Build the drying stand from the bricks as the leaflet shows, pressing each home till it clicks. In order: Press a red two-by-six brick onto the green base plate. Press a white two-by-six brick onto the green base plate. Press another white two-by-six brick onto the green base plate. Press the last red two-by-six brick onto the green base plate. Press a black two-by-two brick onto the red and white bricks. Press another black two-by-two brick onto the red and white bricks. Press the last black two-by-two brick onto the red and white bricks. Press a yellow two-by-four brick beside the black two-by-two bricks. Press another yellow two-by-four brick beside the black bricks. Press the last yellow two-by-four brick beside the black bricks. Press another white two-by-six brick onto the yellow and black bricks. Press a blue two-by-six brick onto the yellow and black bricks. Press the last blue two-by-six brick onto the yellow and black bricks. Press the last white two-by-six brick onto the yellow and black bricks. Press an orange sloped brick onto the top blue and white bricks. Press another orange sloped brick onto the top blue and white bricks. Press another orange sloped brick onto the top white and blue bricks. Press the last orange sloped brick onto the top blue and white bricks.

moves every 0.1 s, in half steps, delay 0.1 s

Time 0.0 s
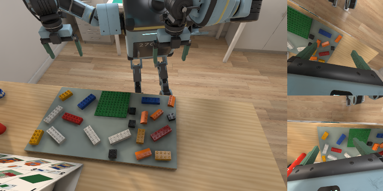C551 R416608396501600500599499515110e381565463 L527606382500600501599500515110e598564410

hold
B501503503
B504510512
B508518521
B511524527
B511525528
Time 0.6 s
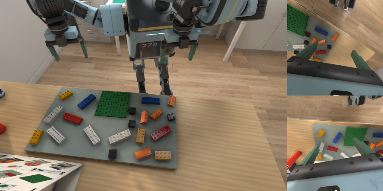C551 R425608390501600500598499519110e386565458 L537606382500600501598500519110e604564411

B508520523
B504511513
hold
hold
hold
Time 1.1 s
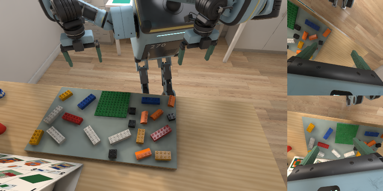C551 R439608383500600500597500525110e397565447 L551606381500600501597500525110e619564415

hold
hold
hold
hold
R488516486 L513500503
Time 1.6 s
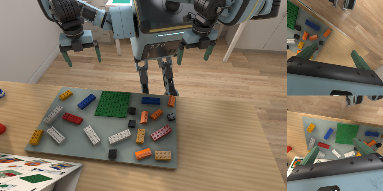C551 R439608383501600500597499525110e397565447 L550606381500600501597500525110e618564415

R478532470500498500485 L531500506
R473546461500488500500 L545500507
R469552458500476500475 L554500509
R469554458499468502500 L558500510
R469554458499464502484 L560500511
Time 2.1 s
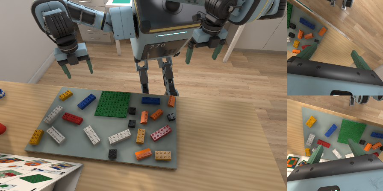C551 R432618374501600501593499536080e394571442 L561606383500600501597500524110e626566418

R469556458499464502500 L560500511e549506528
R471556459499464502484 L561500510e545504530
R470556461502464501500 L561500510
R470556461500464500500 L560500511
R471556459499464502500 L558500510
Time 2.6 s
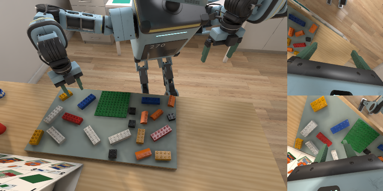C551 R424634363501600501575499566050e392583434 L578606386500600501597500525110e640568426

R473556461499464502500 L558500510
R473558461499464502500 L560500511
R474558462499464502500e501562473 L558500510e536506536
R479552468499466502500e505534478 L555500511e532508533
R481544475500468500500e507490485 L553498511e529510531
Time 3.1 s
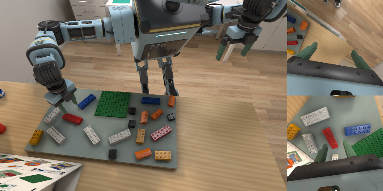C551 R416650353501600500549500587050e391598426 L594606389500600501597500525110e651572434

R488530483500476500500 L547500509
R496516492499486502500 L536500506
R500508497499494502500 L520500503
R500504500500498500500 L506500502
hold
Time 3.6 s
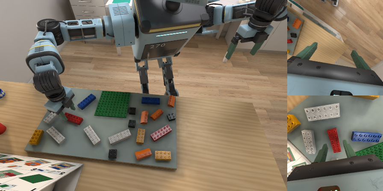C551 R414656350500600500534500594050e392596424 L603606390500600501597500524110e657574441

R500500500 L500500500
hold
R501516498
R505538497
R505542497501502498500
R502530497
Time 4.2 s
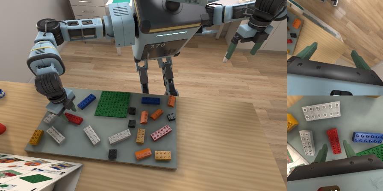C551 R414660349500600500534500594050e393595423 L603606391500600501597500525110e657574441

R498518499500500500500
R500510500
R500504500
hold
R500500500500500500471
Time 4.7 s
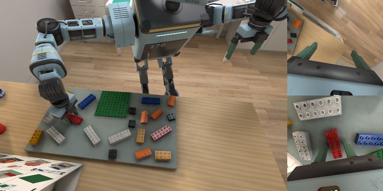C551 R415665349500600500535499594050e393595421 L603606390500600501597500525110e657574441

hold
hold
hold
hold
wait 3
R506478502
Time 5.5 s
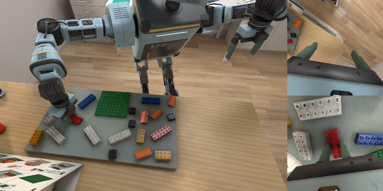C551 R415665349500600500535499594030e393595421 L603606390500600501597500525110e657574441

R519458505
R552460515500494500500
R584472526500488500500
R600484531500486500500
R602492532501484498500
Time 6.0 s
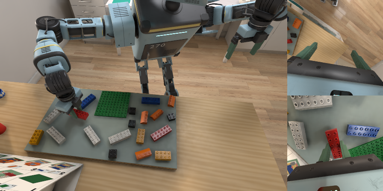C551 R425657352500600500531500595030e394591421 L603606390500600501597500525110e657574441

R605500532501484498500
R600506531501484498500
R580512525501484498500
R556516516500484497500
R529516508500488497500
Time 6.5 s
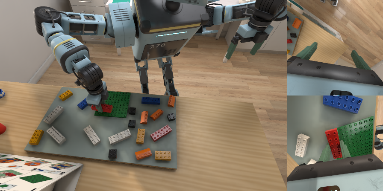C551 R450657359499600501518499598030e401579413 L603606390500600501597500525110e657574441

R510514503500494500500
R503508500
R500504500500498500500
hold
hold
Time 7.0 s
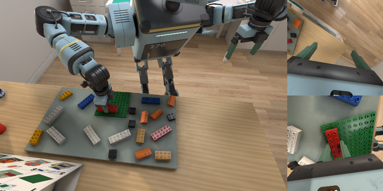C551 R456660361500600501510499599030e403578410 L603606390500600501597500525110e657574441

hold
R501506498
R501510498
R498510499
R498508499
R500512500
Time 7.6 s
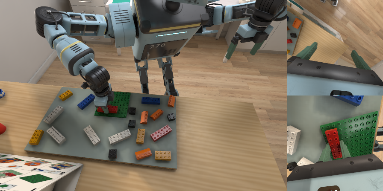C551 R456662361500600501510499600030e404578410 L603606390500600501597500525110e657574441

R500518500
R500522500
R500524500500500500500
R500528500
R500532500
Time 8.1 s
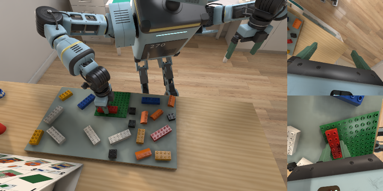C551 R456662361499600500510500600030e404578409 L603606391500600501597500524110e657574441

R500532500
R500532500
hold
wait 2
R500516500
R500504500
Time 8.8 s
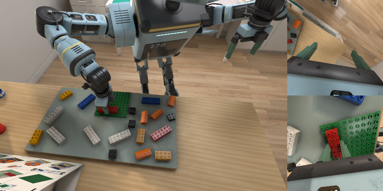C551 R456663361499600500510500600030e404578409 L603606391500600501597500525110e657574441

R500500500
R500500500501500498511
hold
hold
hold
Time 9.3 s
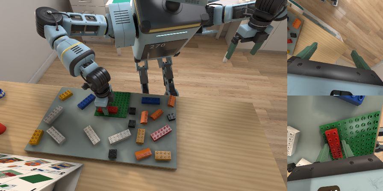C551 R456663361499600500510500600041e404578409 L603606391500600501597500525110e657574441

hold
hold
R501474498
R503450492500498500503
R518446464500488500500
R535456433500478500503
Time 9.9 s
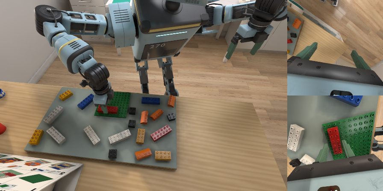C551 R456656359500600500508500600044e404577410 L603606391500600501597500525110e657574441

R547476415500470500500
R549494409500466500500
R550508407500466500500
R549516412500464500500
R540520427500464500500
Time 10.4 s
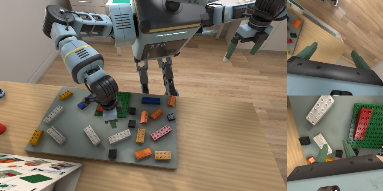C551 R469653336500600501478499598047e422571394 L603606390500600501597500525110e657574441

R528522448497468500503
R512518471497478500500
R504512488498488499500
hold
R500502500500498500500
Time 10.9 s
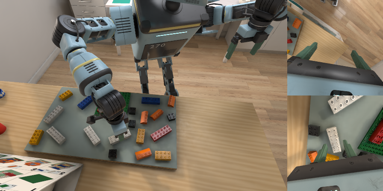C551 R475657326501600500458500591050e432575384 L603606390500600501597500525110e657574441

hold
hold
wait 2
R498518499
R500534497
R500534497
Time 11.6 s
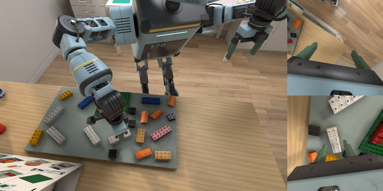C551 R475659326500600500457500590050e432576384 L603606391500600501597500525110e657574441

R500524497
R500516500
R500508500
hold
hold
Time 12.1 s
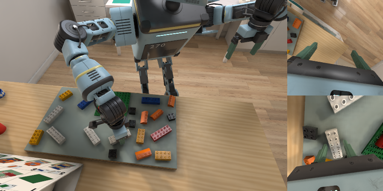C551 R475665325500600500458500591050e433579382 L603606390500600501597500525110e657574441

R500500500500500500470
hold
hold
hold
hold
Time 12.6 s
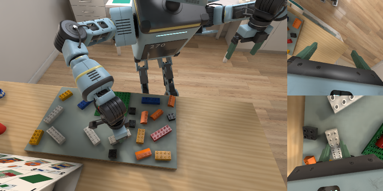C551 R475665325500600500457500591030e433579382 L603606390500600501597500525110e657574441

hold
R500476503500500500490
R501452511500498500500
R500448536500482500500
R497458562500466500500
R496470576503454500500
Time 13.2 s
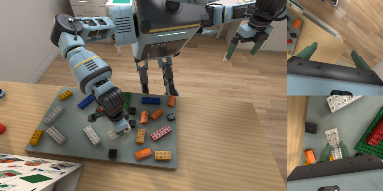C551 R475656331500600500449500586030e430575386 L603606390500600501597500525110e657574441

R497482582503448500500
R498490583502448501500
R498494583500448500500
R497500584501448498500
R497506582503448500500
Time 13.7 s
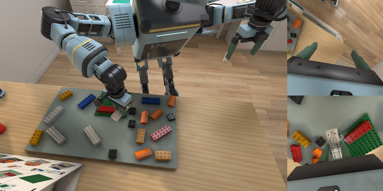C551 R474652353500600500415500552030e417573397 L603606390500600501597500525110e657574441

R497512569502446501500
R498516552502450501500
R499516530501464498500
R500514513501480498500
R500508503500492500500
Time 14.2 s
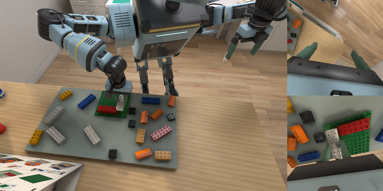C551 R473655367500600500401500512030e409577403 L603606390500600501597500525110e657574441

R501504498500496500500
hold
hold
hold
R497506500
R496512499497502500500
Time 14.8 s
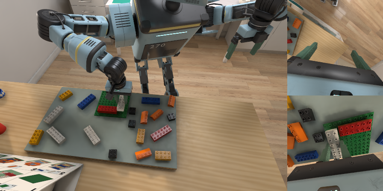C551 R473656367500600500400500509030e409577403 L603606390500600501597500525110e657574441

R497518500
R497520500
R497520500
R497514500
R497510500
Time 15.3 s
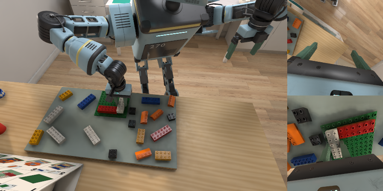C551 R472661367500600499401500510030e409579402 L603606390500600501597500525110e657574441

R500508500
R500512500
R500516500
R500520500
R500524500
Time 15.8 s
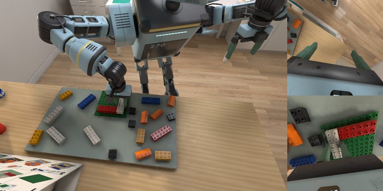C551 R472662367500600499401500510030e409579402 L603606391500600501597500524110e657574441

R500528500
R500530500
R500532500501500498500
R500532500
hold
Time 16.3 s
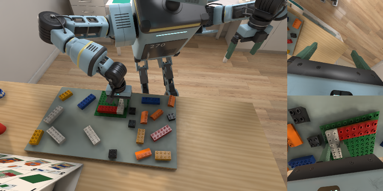C551 R472663367500600498401500510030e409579401 L603606391500600501597500524110e657574441

hold
hold
R500516500
R500504500
R500502500
R500500500501500498511
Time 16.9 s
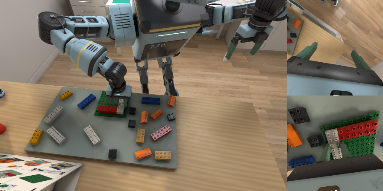C551 R472663367500600498401500510030e409580401 L603606390500600501597500525110e657574441

hold
hold
hold
hold
hold
R500476500
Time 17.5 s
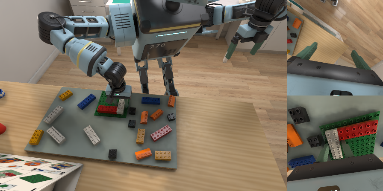C551 R472663367500600499401500510041e409580402 L603606390500600501597500525110e657574441

R498452499500500500508
R489434494
R480428487
R471436482
R468452480502500501500
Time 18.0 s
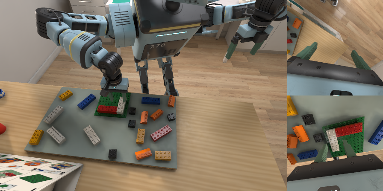C551 R469648365501600499401501510049e406577407 L603606391500600501597500525110e657574441

R479474488
R494492495
hold
R500502500
hold
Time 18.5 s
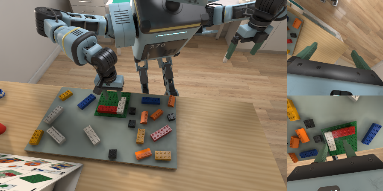C551 R465643363500600499400500510049e404577409 L603606390500600501597500525110e657574441

R498500499
R494498495498504499500
R487494490497508500500
R480492487497512500500
R475490483494516501500
R468488480494518501500e490500515
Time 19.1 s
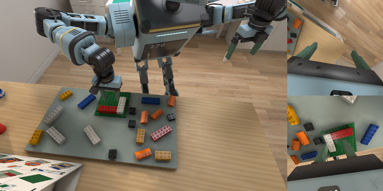C551 R463642361500600498401501516049e403578411 L603606390500600501597500525110e657574441

R460486476494522501500e488502519
R456484475493526499500e485506522
R449484475493530499500e484508523
R441482474493534499500e484510523
R437484476493536499500e483514525
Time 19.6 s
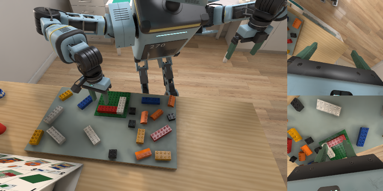C551 R451638355499600492407503537049e399580416 L603606390500600501597500525110e657574441

R435484476491538498500e483518525
R430486476492540497500e482520526
R428490479494542495500e484526520
R428494481494542495500e484528520
R428498484497544495500e485530519
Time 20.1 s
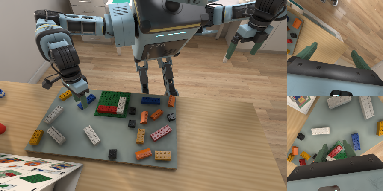C551 R435635349498599486425508565049e394586423 L603606390500600501597500525110e657574441

R430500488498544493500e488532516
R432506490498544493500e489536514
R437510489499544492500e492536507
R445514489499542492500
R449518490502542491500e497540498
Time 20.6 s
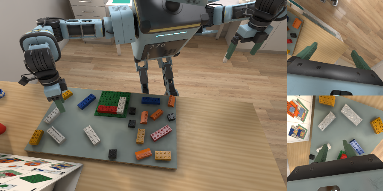C551 R414635345500599484463515592049e391595427 L603606391500600501597500525110e657574441

R455522490502540491500e497538490
R463524489505538491500e501540488
R471522488505536491500e505538481
R477524484505536494500e506530479
R484524482507534495500e510528477
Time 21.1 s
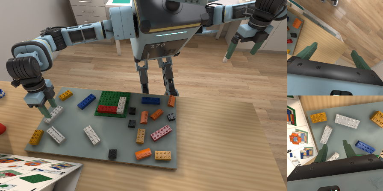C551 R403640343503599486497514599049e391606424 L603606390500600501597500525110e657574441

R489516481507530495500e514526470
R494514482507528495500e515522468
R498512480507526498500e515512471
R502508478507524498500e518510468
R505504478506524499500e518508468
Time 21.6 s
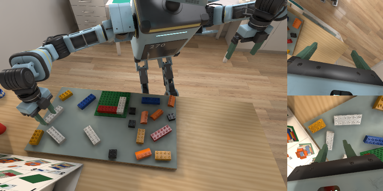C551 R400646337505600492530506595049e395612416 L603606390500600501597500525110e657574441

R505502481504522501500e516506470
R505496481504520501500e517502472
R505494481506518502500e518494471
R505492481505516504500e517492475
R505490484503514502500e515492478
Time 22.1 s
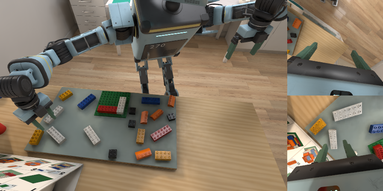C551 R401646332504600496547501588049e400613407 L603606390500600501597500525110e657574441

R506490487503512502500
R504490488502512504500
R503490490500510503500
R503490492502508501500e507490491
R502492494502506501500
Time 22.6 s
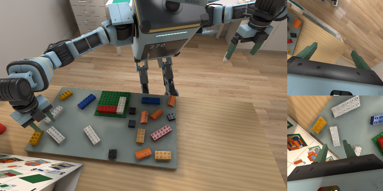C551 R402643328501600499558500582049e404612402 L603606390500600501597500525110e657574441

R501494496
R501498498499502502500
hold
hold
hold
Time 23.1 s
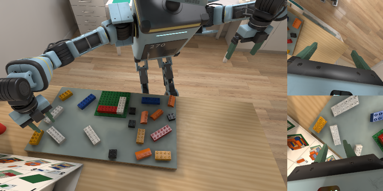C551 R403642327500600500561500579049e404610401 L603606390500600501597500525110e657574441

R500540500501498498500
R502578501
R503592502
R502586501501500498500
R502562501
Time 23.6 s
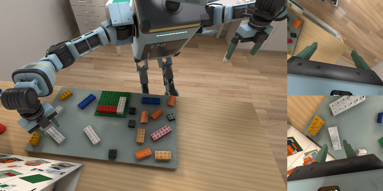C551 R403655327501600500560500580049e403614403 L603606390500600501597500525110e657574441

R502534501
R500516500
R500508500
R500504500
hold
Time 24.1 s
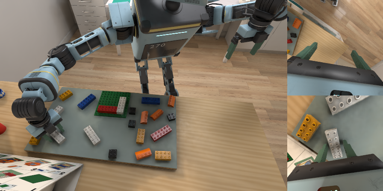C551 R403665327501600501561499580049e403617404 L603606390500600501597500525110e657574441

R499500502500500500471
hold
hold
hold
hold
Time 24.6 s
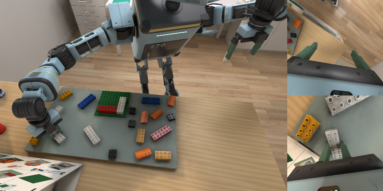C551 R403665328501600501561499580031e403617404 L603606390500600501597500525110e657574441

hold
R505478504
R513458513
R533460536500512500500
R552472556500526500500
R559480567500534500500
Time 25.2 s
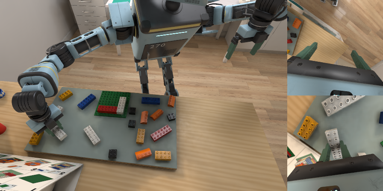C551 R407659331501600500563499577030e400615407 L603606390500600501597500525110e657574441

R562486570501536498500
R562490570502538497500
R562492570501538496500
R562492570500538497500
R562494570501538498500
